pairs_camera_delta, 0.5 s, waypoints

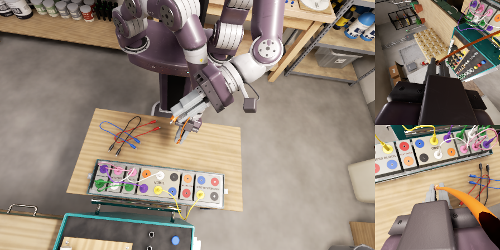R -35 60 779, -40 78 48, -91 -34 -21, 12. L -19 -27 432, -82 56 13, 48 55 69, 11. Base. Camera 873, 11 -41 -90

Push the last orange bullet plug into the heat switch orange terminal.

R: position x=-4 y=-14 z=-57 rotation rx=-3.2 ry=+4.2 rz=-4.1 grip=-12 | L: position x=+11 y=+21 z=+34 rotation rx=+5.0 ry=+0.0 rz=-1.1 grip=-11 | base forward=+0 left=+0 turn_left=+0.0
